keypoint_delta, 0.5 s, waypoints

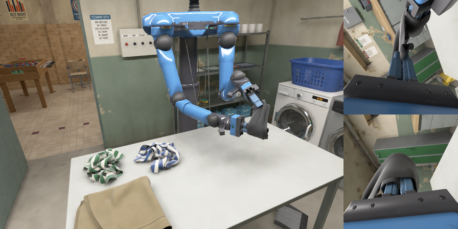R 373 428 798, 74 -6 -67, -1 99 -10, 8. L 398 339 870, 22 40 -89, 48 75 46, 7. Base. Camera 1476, -1 39 92, 100 3 0

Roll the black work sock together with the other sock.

R502505501491499492502482503 L514529505482475484488478493 B500500500
